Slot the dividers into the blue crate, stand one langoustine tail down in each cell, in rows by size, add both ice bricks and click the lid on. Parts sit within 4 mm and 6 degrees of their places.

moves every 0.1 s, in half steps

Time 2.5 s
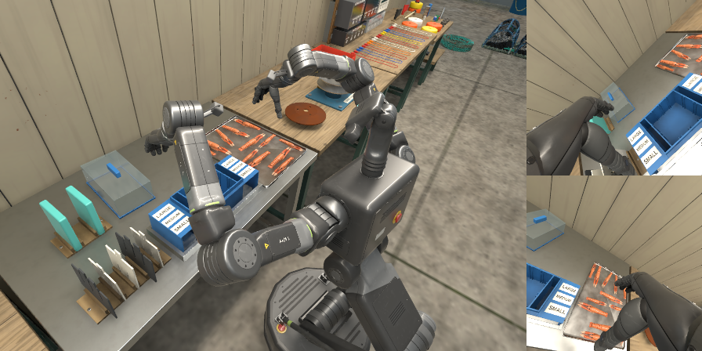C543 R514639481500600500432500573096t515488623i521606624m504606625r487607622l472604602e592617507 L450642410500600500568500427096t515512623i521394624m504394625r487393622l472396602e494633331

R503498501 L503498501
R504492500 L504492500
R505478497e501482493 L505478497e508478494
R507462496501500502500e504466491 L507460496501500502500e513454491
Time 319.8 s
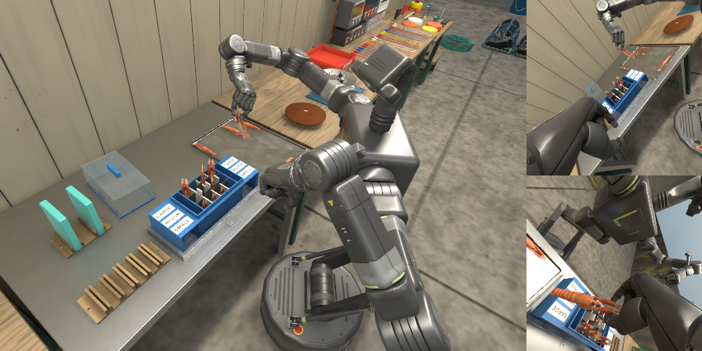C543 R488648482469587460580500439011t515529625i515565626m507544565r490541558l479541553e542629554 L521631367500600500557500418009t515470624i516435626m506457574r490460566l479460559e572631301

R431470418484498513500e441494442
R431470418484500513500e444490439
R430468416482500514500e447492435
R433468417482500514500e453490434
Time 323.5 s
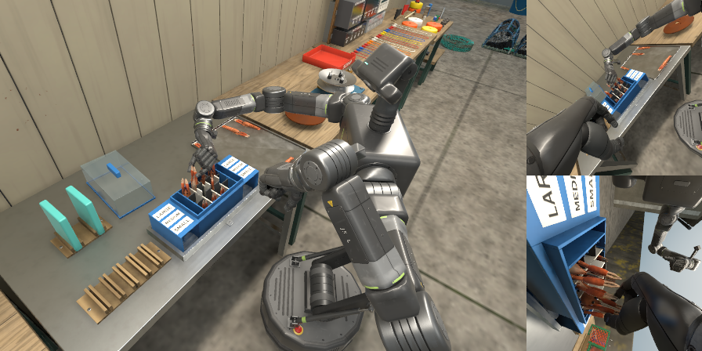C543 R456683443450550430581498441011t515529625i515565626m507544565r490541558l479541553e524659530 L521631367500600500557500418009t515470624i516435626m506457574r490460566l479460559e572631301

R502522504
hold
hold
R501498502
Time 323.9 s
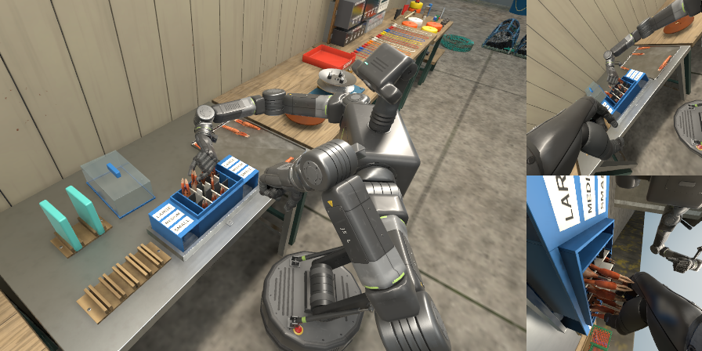C543 R456687443449550430581498441011t515529625i515565626m507544565r490541558l479541553e524661530 L521631367500600500557500418009t515470624i516435626m506457574r490460566l479460559e572631301

hold
hold
R501500502
hold
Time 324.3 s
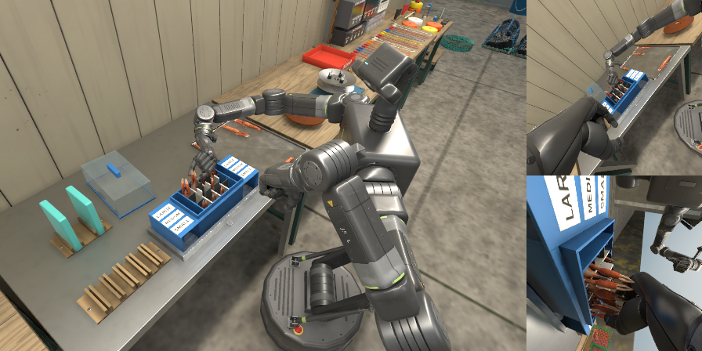C543 R456687443449550430581498441011t515529625i515565626m507544565r490541558l479541553e524661530 L521631367500600500557500418009t515470624i516435626m506457574r490460566l479460559e572631301

R503504501
R503504501
hold
hold
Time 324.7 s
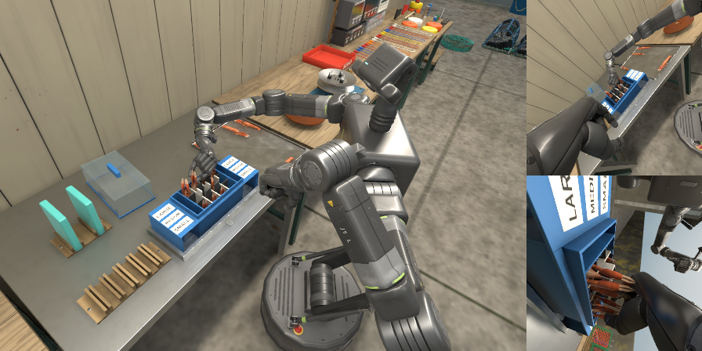C543 R456688443449550430581498441011t515529625i515565626m507544565r490541558l479541553e524662530 L521631367500600500557500418009t515470624i516435626m506457574r490460566l479460559e572631301

hold
Rt499496500r500501500
Rt499494501i501493499
Rt500494501
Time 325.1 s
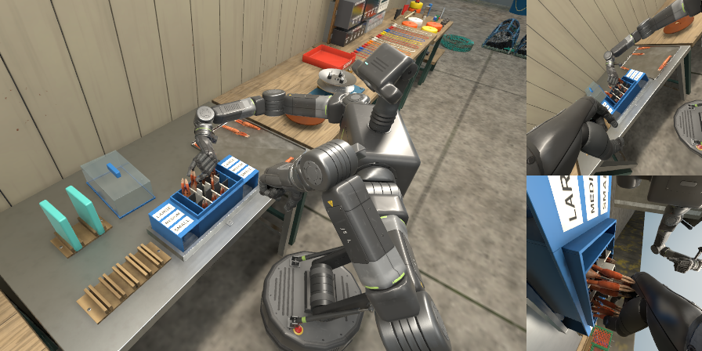C543 R456688443450550430581498441015t514523626i515562625m507544565r490542558l479541553e524662530 L521631367500600500557500418009t515470624i516435626m506457574r490460566l479460559e572631301

Rt500494500
hold
hold
Rt499497500
Rt498496500
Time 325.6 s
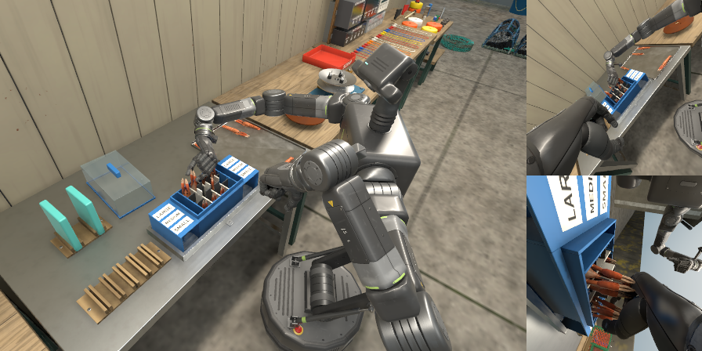C543 R456688443450550430581498441019t514518625i515561625m507544565r490542558l479541553e524662530 L521631367500600500557500418009t515470624i516435626m506457574r490460566l479460559e572631301

hold
Rt499498499
hold
hold
Rt500501500
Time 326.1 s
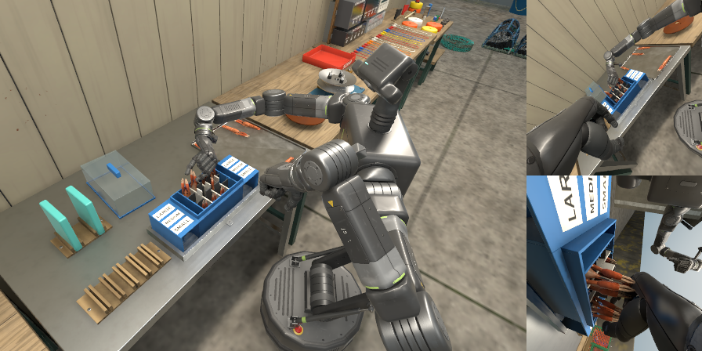C543 R456688443449550430581498441021t513516625i515561625m507544565r490542558l479541553e524662530 L521631367500600500557500418009t515470624i516435626m506457574r490460566l479460559e572631301

hold
R501498502
R503498501
R504500500
R504500500
R504498500
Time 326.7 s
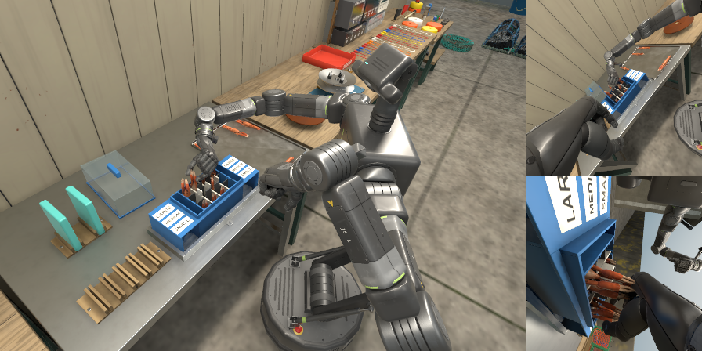C543 R456688443449550430580498441021t513516625i516560625m507544565r490542558l479541553e524662530 L521631367500600500557500418009t515470624i516435626m506457574r490460566l479460559e572631301

R504498500
R505498497i500499499
hold
hold
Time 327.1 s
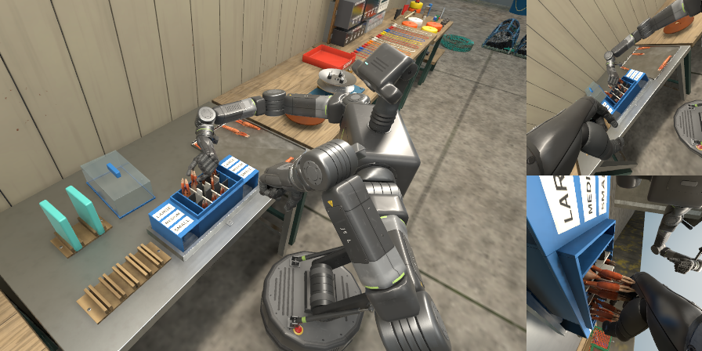C543 R457688442449550430580498441020t513516625i516558624m507544565r490542558l479541553e524662530 L521631367500600500557500418009t515470624i516435626m506457574r490460566l479460559e572631301

R503486501
R503468501
R503450505502500499500
R505440511507500496500
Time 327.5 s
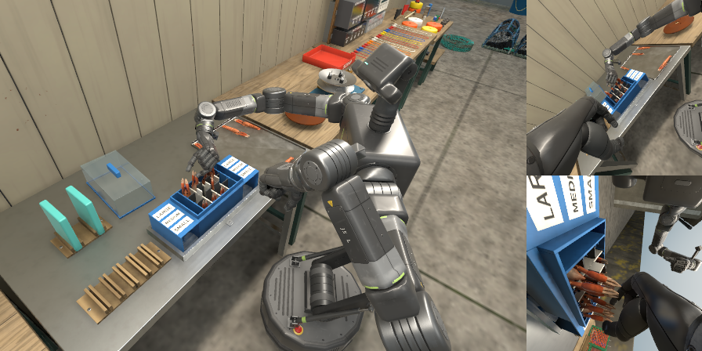C543 R457681443450551430580498441020t513516625i516558624m507544565r490542558l479541553e524660531 L521631367500600500557500418009t515470624i516435626m506457574r490460566l479460559e572631301

R508440516514500493500
R510446520522500486500
R511456521525498483500
R511460521525498483500
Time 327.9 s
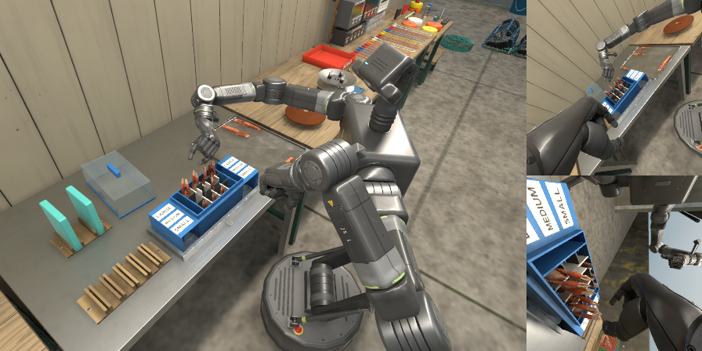C543 R459672447456565439581499441020t513516625i516558624m507544565r490542558l479541553e522649531 L521631367500600500557500418009t515470624i516435626m506457574r490460566l479460559e572631301

R510466520521500485500
R508470516517500489500
R506480512510500493500
R505488506505500497500
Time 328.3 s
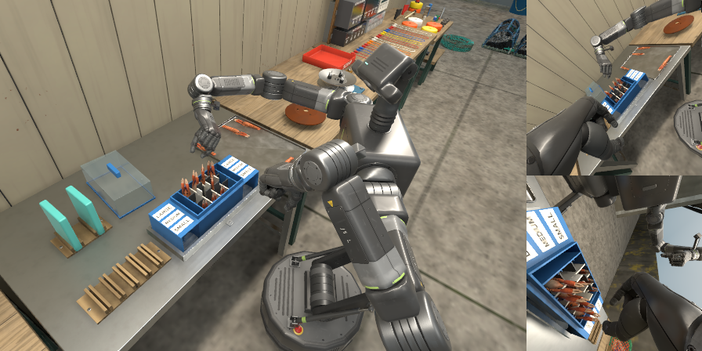C543 R461667450461574446581500441020t513516625i516558624m507544565r490542558l479541553e521642529 L521631367500600500557500418009t515470624i516435626m506457574r490460566l479460559e572631301

hold
R501498502
hold
hold
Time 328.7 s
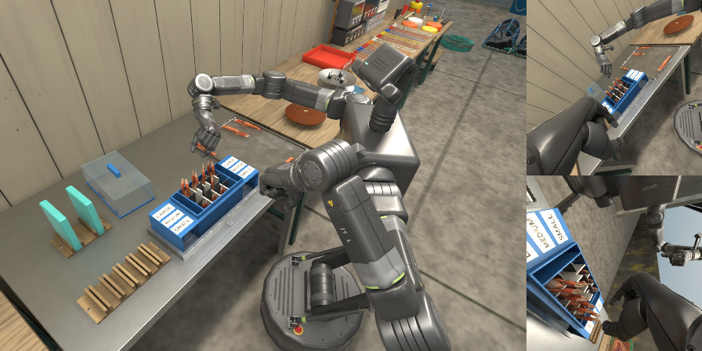C543 R461667450460575446581500441020t513516625i516558624m507544565r490542558l479541553e521642529 L521631367500600500557500418009t515470624i516435626m506457574r490460566l479460559e572631301

hold
hold
hold
hold
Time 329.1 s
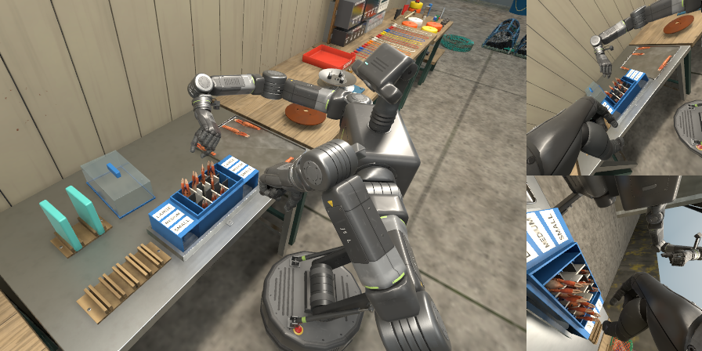C543 R461667450460575446581500441020t513516625i516558624m507544565r490542558l479541553e521642529 L521631367500600500557500418009t515470624i516435626m506457574r490460566l479460559e572631301

hold
R505506506498492501500t502507500i499512502m500499506r500499505l500499504e499500498
R509514513498484501500e498504496
R513526520496474502500i499510501e493510490
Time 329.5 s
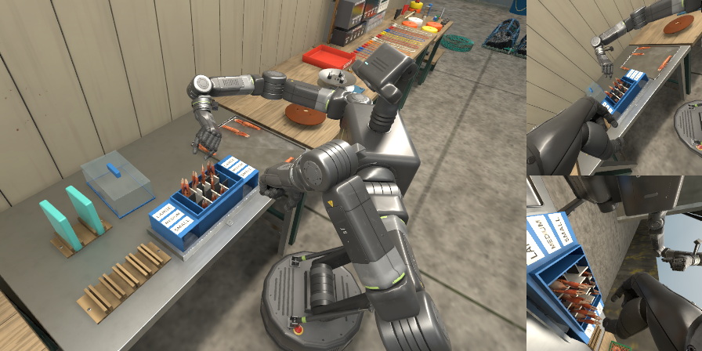C543 R462669451464574443585500447019t514522625i515569626m507543570r490541563l478540556e521642528 L521631367500600500557500418009t515470624i516435626m506457574r490460566l479460559e572631301

R514532522496466500500m500500502r500500502l500500502e493518481
R515534524496464500500m500500502r500500502l500500502
R516534523496462502500
R516534523496464502500m499500502r500500502
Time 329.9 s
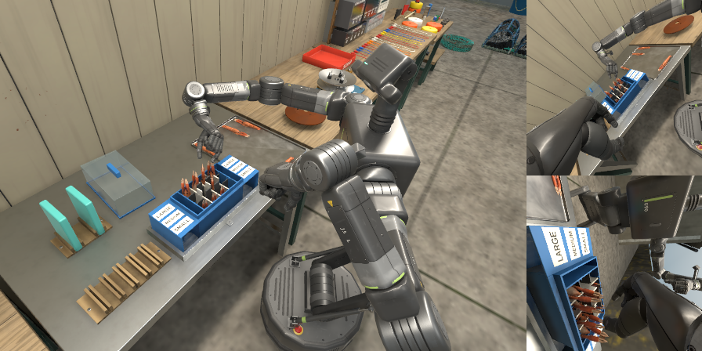C543 R465676455480572433596500471019t515523625i515571625m507543572r490541565l478540558e519646525 L521631367500600500557500418009t515470624i516435626m506457574r490460566l479460559e572631301

R515536521496466502500m499500502r500499501l500499501
R512536519498474501500
R508536512500484500500m500501501r500499501
R505534506500492500500l501500501
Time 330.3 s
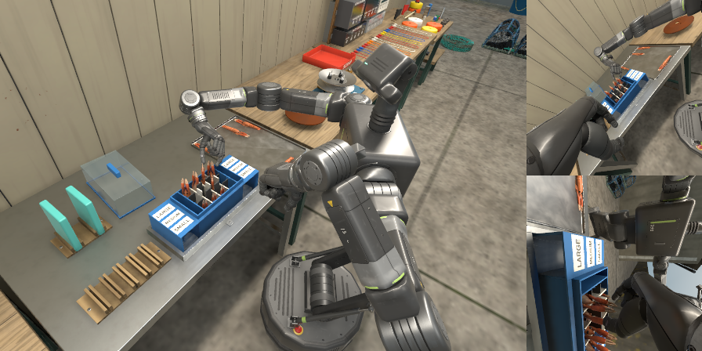C543 R467684458491570430599500486019t515523625i515571625m506543574r490540566l478539559e517649520 L521631367500600500557500418009t515470624i516435626m506457574r490460566l479460559e572631301

R504528503
R502516504
hold
hold
R503498501
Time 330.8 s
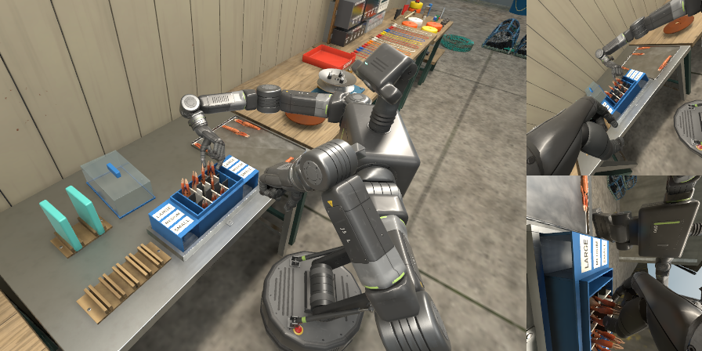C543 R468687458491570430599500487019t515523625i515571625m506544574r490540566l479539560e517652519 L521631367500600500557500418009t515470624i516435626m506457574r490460566l479460559e572631301

hold
Rt500506500i500494500
hold
Rt500506500i500494500
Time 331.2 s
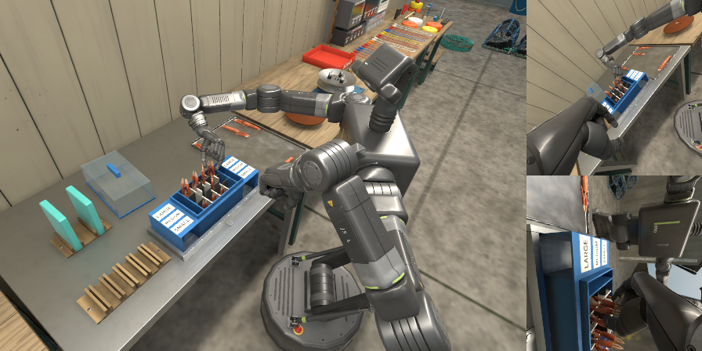C543 R468687458491570430599500487013t515527625i515567626m506544574r490540566l479539560e517652519 L521631367500600500557500418009t515470624i516435626m506457574r490460566l479460559e572631301

Rt500506500i500494500
Rt501503499i501496499m500500499r500500499l500500499
Rm500500498r500501498l500500498
Rm500500497r500500497l500500497
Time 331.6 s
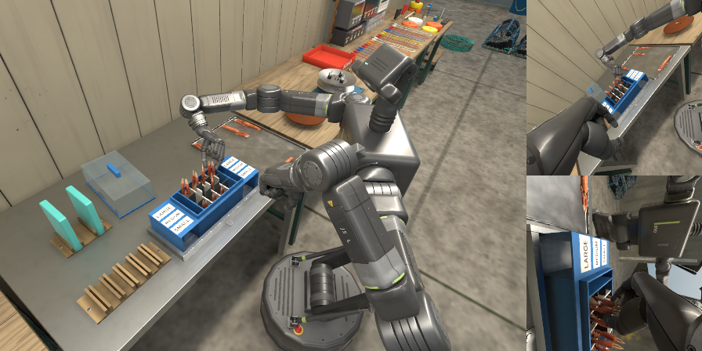C543 R468687458491570430599500487012t515528625i516566626m506544573r491540565l479539559e517652519 L521631367500600500557500418009t515470624i516435626m506457574r490460566l479460559e572631301

Rt500503499
Rr499500498
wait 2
Rt500507498i500494498m500500498r500501499l500500499
R501496502t500508498m500500497r500501498l500501498
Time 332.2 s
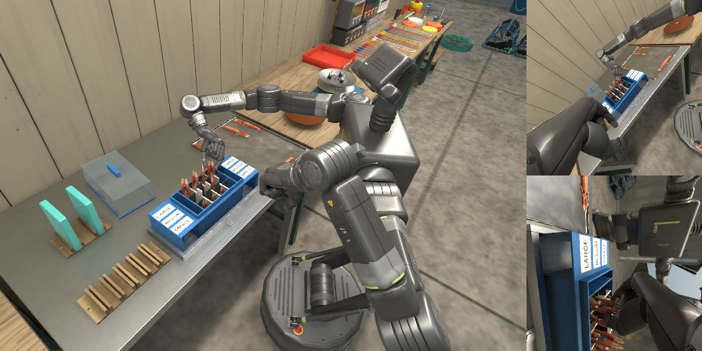C543 R468687458491570430599500487011t515528624i515565625m506544570r490541562l478540556e517652519 L521631367500600500557500418009t515470624i516435626m506457574r490460566l479460559e572631301

R502486504i500493498m500500497r500500497
R502474504501500502500m500500497r500500497l501501498
R503468505i501493499m500500497l501501498e498478505
R503466505r500501498l500501498
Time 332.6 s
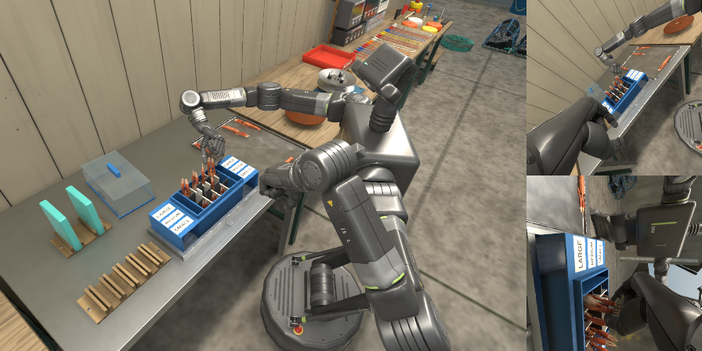C543 R468683458490571430599500487011t515529624i515565625m506544566r490541559l479541554e517649520 L521631367500600500557500418009t515470624i516435626m506457574r490460566l479460559e572631301

R503466505
R503466505
R503458505
R503444505
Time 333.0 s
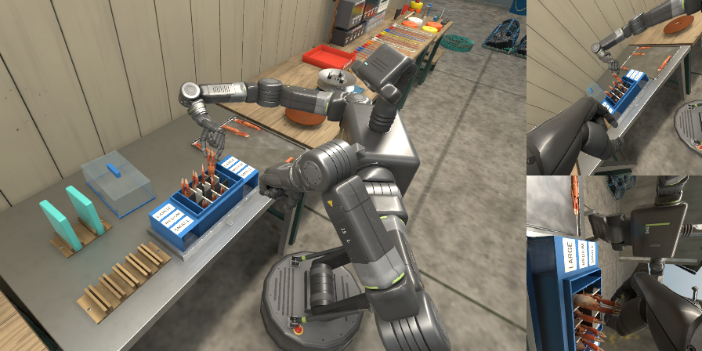C543 R468675459490571430599500487011t515529624i515565625m506544566r490541558l478541553e517646521 L521631367500600500557500418009t515470624i516435626m506457574r490460566l479460559e572631301

R503426505m500501499r500501499l501500499
R502416504e498452492
R504410503
R504414503
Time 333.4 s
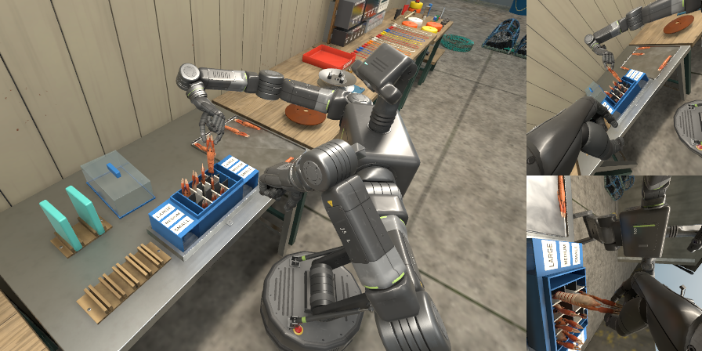C543 R468658460490571430599500487011t515529624i515565626m506545565r490542557l479541552e517637519 L521631367500600500557500418009t515470624i516435626m506457574r490460566l479460559e572631301

R502426504
R501444502
R501468502
hold
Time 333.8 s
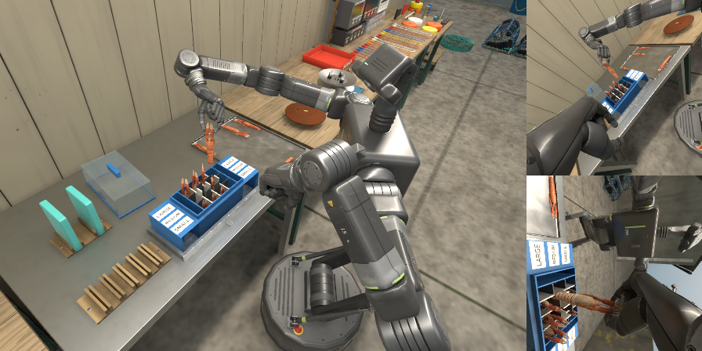C543 R468649460490571430599500487011t515529624i515565626m506545565r490542557l479541552e516632516 L521631367500600500557500418009t515470624i516435626m506457574r490460566l479460559e572631301

hold
hold
hold
hold
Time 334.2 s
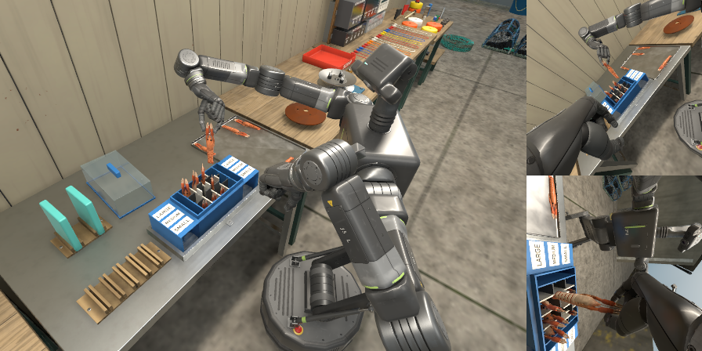C543 R468649460490571430599500487011t515529624i515565626m506545565r490542557l479541552e516632516 L521631367500600500557500418009t515470624i516435626m506457574r490460566l479460559e572631301

R505498502
hold
hold
hold
